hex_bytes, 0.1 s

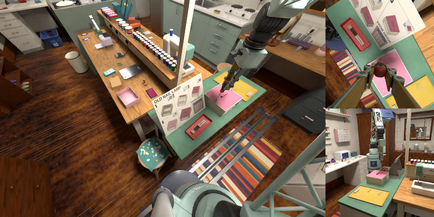R 409 492 507, 0 100 0, 6 0 100, 31. Base. Camera 1565, 0 84 55, 100 0 0

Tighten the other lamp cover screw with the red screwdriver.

801802824801800820FFF800800800
